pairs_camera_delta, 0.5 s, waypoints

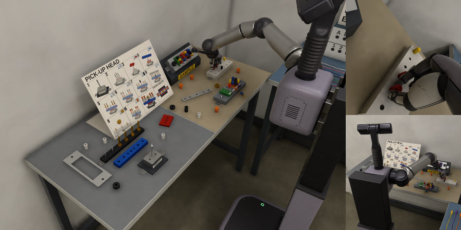R 228 -268 1760, 0 76 65, 61 -52 60, 2, tips 13 27 104, 14 48 105, 5 37 61, -9 34 54. Base. Camera 1833, 0 -76 -65

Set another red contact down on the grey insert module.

position x=+6 y=-34 z=-62 grip=-2 thumb thumb_x=+0 thumb_y=+8 thumb_z=-2 index index_x=+1 index_y=-8 index_z=-2 middle middle_x=+0 middle_y=+0 middle_z=-4 ring ring_x=+0 ring_y=+0 ring_z=-3 | base forward=+0 left=+0 turn_left=+0.0
